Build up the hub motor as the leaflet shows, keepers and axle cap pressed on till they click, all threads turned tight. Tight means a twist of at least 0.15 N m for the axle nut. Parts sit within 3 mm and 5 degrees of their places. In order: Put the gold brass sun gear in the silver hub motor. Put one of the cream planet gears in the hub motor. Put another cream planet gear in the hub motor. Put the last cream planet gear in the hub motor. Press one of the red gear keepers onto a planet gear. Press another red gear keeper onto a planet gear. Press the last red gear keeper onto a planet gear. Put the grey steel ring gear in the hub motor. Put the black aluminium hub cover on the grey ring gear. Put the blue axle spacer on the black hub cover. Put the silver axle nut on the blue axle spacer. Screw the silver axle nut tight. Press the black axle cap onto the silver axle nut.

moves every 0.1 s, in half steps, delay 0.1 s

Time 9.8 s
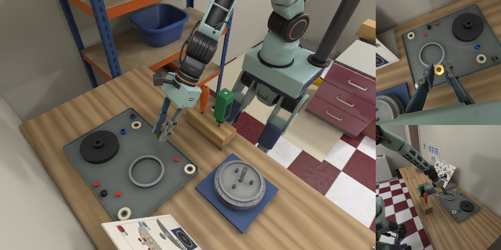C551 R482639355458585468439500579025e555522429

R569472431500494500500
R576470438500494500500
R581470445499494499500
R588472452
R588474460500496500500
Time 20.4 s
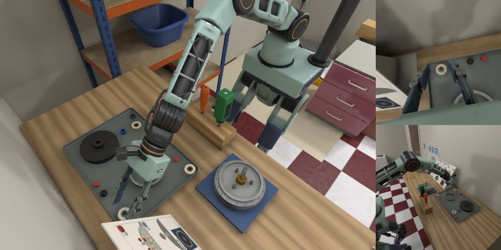C551 R456659308455576453428500569052e529561405

R492538494
R494532497
R499524499
R500514500
hold
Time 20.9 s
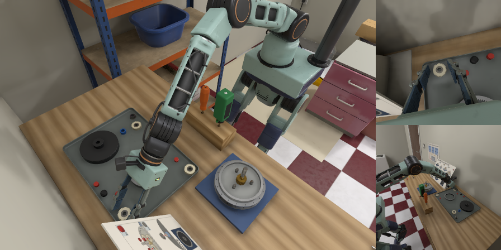C551 R454666308455576453428500569052e528566403

hold
R500500500500500500460
R500500500500500500460
R500500500500500500460
R500498500500500500460
R500498500500500500490
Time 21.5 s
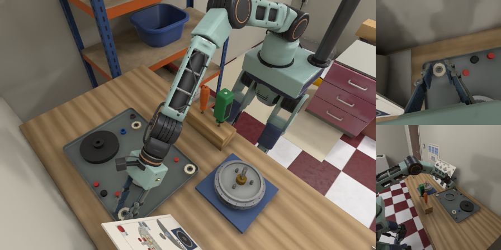C551 R454666308455576453428500569034e528566403

R500500500500500500490
R500500500500500500490
R500500500
hold
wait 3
R501470501
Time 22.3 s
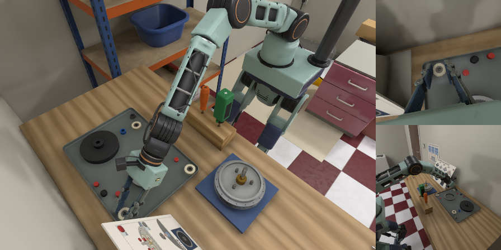C551 R454666308455576453428500569033e528566403

R504440504
R523420520500508500500
R542426540500516500500
R559440557501520501500
R569456569503524500500
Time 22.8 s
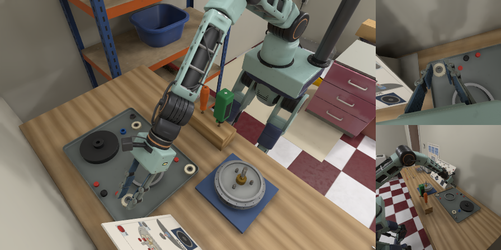C551 R463648315450575456434500575033e541546405

R572470572501526499500
R575474572501526499500
R579474571503528500500e615448490
R583474566503530500500e609456499
R592474555503530500500e595462510
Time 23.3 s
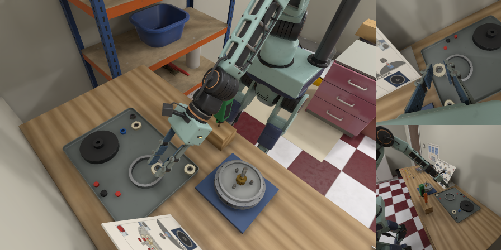C551 R484640333442575469454501589033e571529403

R596474542503530500500e579468520
R598474524503528500500e562476520
R602474508503528500500
R600474493501528499500
R599474480501528499500
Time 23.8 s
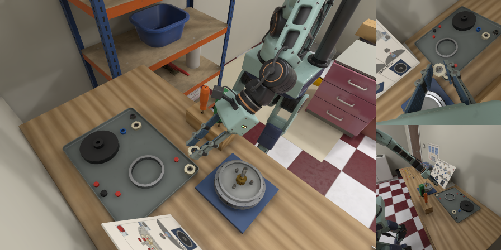C551 R511632338436575485478501598033e589522408

R600474467503528500500
R599476458503526500500
R596480455501522499500
R593488455500522500500
R588512458500518500500
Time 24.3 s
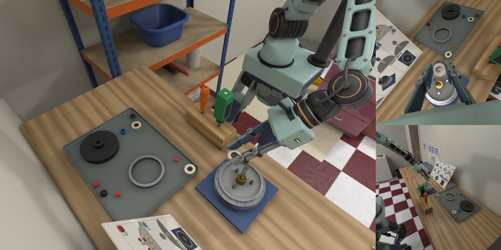C551 R538626328435576501502500600033e597527401

R576544460500512500500
R544568476500506500500
R517576492500502500500
R503564497e514528475
R500544500
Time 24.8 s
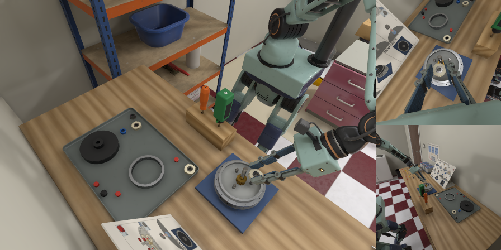C551 R549642322435576506508500600033e603537389

R500522500
hold
hold
hold
R500502503
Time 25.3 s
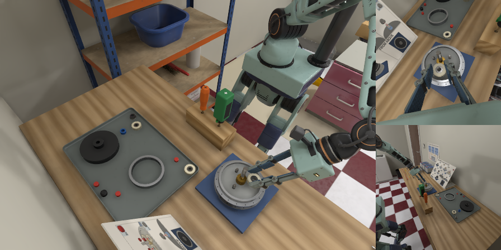C551 R549645322435576505508500600033e603539388

R500504506
R499506504
R499508501
R500512500
R500512500
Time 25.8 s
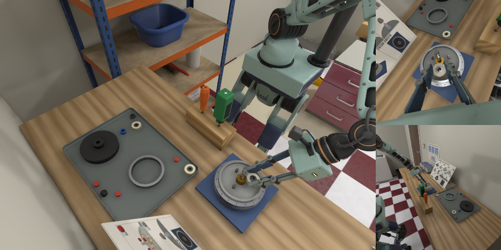C551 R549647323435576505508500600033e604539388

R500516500
R499500499500500500500
hold
hold
hold
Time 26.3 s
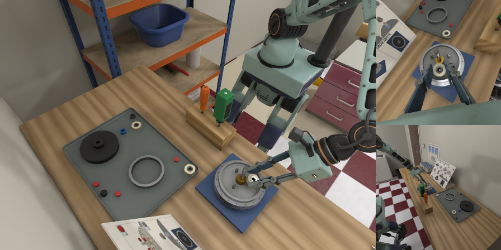C551 R549647323435576505508500600033e604539388

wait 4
R496500501
R496502501
R496508501
R496512501
R500500500500500500500
R497500500
hold
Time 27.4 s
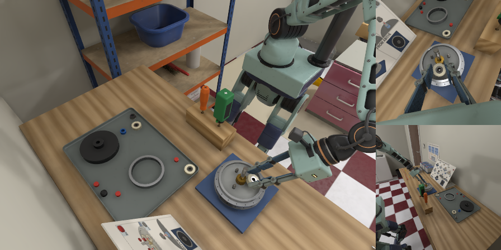C551 R549648323435576505508500600033e604539388

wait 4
R496502501
R494502500
R494504500
hold
hold
R497504500
hold
hold
R499504501
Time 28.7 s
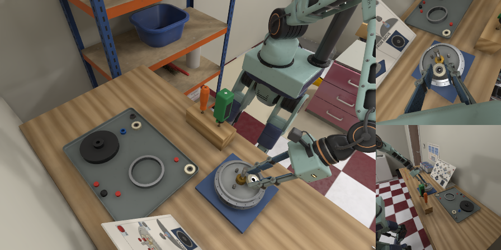C551 R549648323435576505508500600033e604539388

hold
R497504503
hold
R496504504
hold
R494504503
hold
hold
R496506501
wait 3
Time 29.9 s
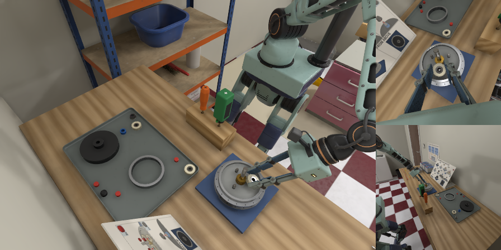C551 R549648323435576505508500600033e604539388

hold
R496508501
R499508501
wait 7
R497508503
R500508503
R501506501
hold
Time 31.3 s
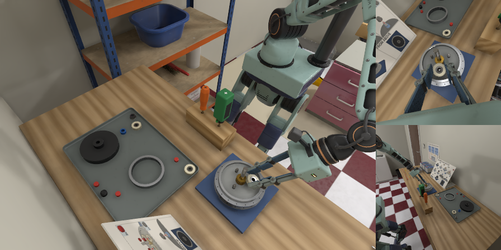C551 R549648323435576505508501600033e604539388

R500508500
hold
R500508497
R499508499
R497508497
R496508499
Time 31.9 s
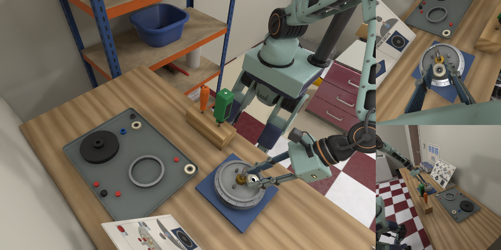C551 R549648323435576505508500600033e604540387

hold
R494506500
R494506503
hold
R496508504
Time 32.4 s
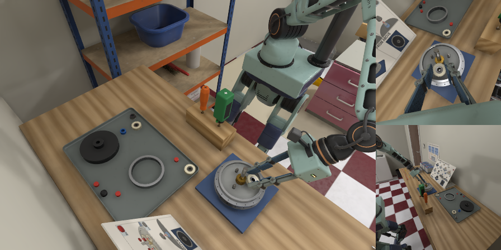C551 R549648323435576505508500600033e603539388

R497508506
hold
R499508507
R500508508
R500508506
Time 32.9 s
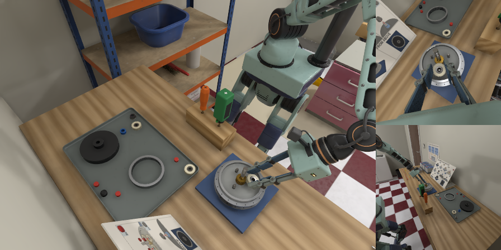C551 R549648323435576504508501600033e604539388

R503508503
R503508500
hold
R503508497
R504508496
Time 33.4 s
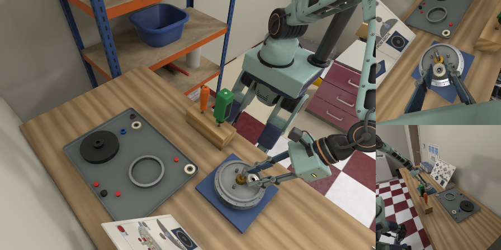C551 R549648323435575505508500600033e604540388

R504508493
R500504497
R500502500500500500500
hold
R500504500500500503500
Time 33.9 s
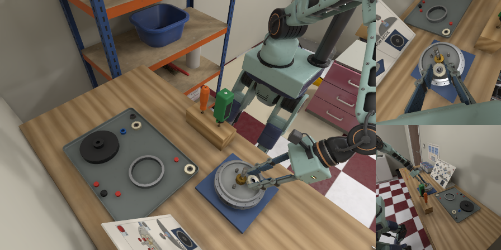C551 R549649323435575506508500600033e604541387

R500506500
R500508500
R500508500
R500510500501500501500
hold
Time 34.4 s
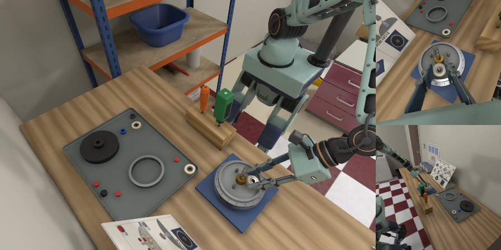C551 R549650323433574506508500600033e605541386

hold
R500508500500500500500
hold
R500508500501500501500
R500500500500500500500
hold
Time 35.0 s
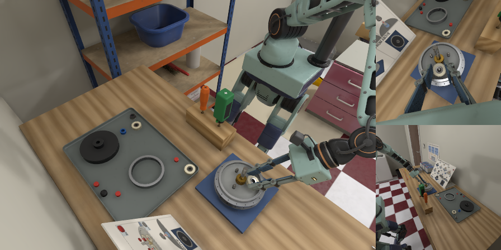C551 R549650323432573506508499600033e605542386

hold
hold
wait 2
R497500500500500497500
R494502500499500496500
R494506500
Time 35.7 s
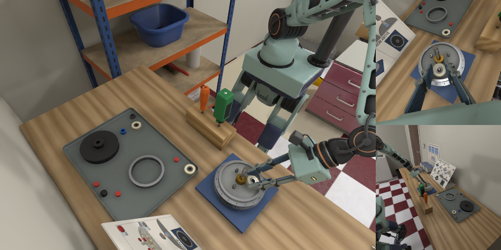C551 R549650323434575505508500600033e604541386

R496510499
R499502499500500500500
R497500500
hold
hold
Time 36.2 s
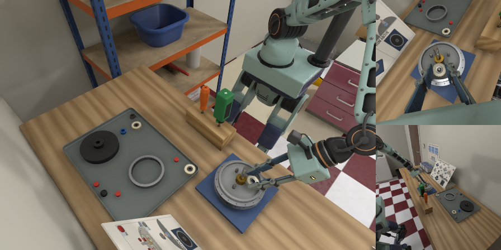C551 R549650323435576505508500600033e604541387

hold
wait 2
R496500499500500497500
R496500499500500492500
R496500499500500486500
R494500500499500484500
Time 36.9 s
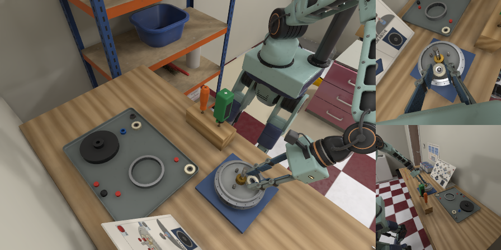C551 R549650323440580505508499600033e600539388

R494500500497500483500
R494500500499500484500
R497502500499500490500
R499506499
R500510500
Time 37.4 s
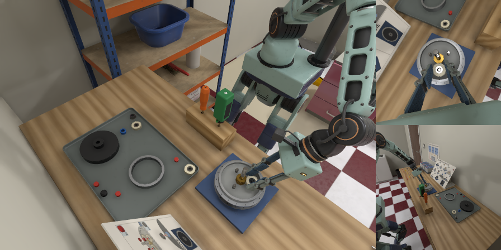C551 R548650323449586504508500600033e595537389

R500512500
R500510500
R500500500
R500500500
hold
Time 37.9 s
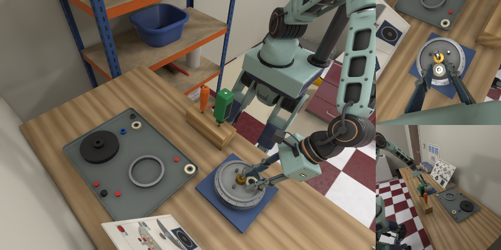C551 R548651323449586504508500600033e595537389

hold
hold
hold
R500500500500500500510
R500500500500500500508
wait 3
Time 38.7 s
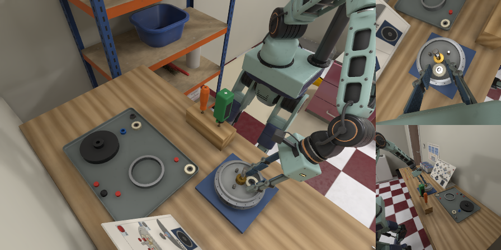C551 R548651323449586504508500600041e595537389

R500482500
R500452500
R500422500
R496404501
R475412511
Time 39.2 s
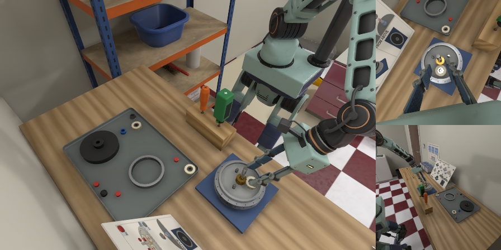C551 R547636323449586504508500600041e594531396

R443440528500500500510
R418474540501498501500
R410508545
R408532544500498503500
R410540542
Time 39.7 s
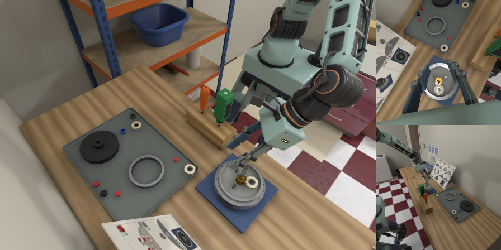C551 R526631333448585503507500600051e586526403

R412546542500498503500
R418554540
R435568531500500503500
R455580520500498503500
R476576507500498503500e497536458
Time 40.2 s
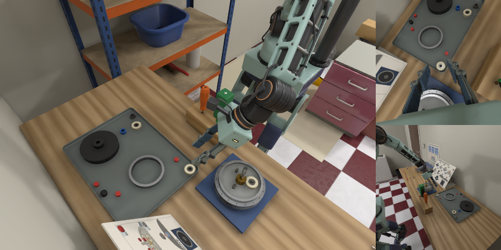C551 R507648342446584503505500600051e578531398

R489558503
R497534500
R500512500499500501500
hold
hold
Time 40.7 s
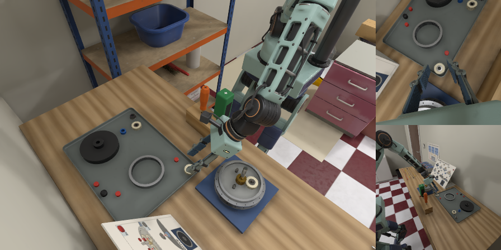C551 R505657343445584503505500600051e579536393

R499502499500500500460
R493512499500500500460
R489522497500500500460
R486528497500500500467
R489530497
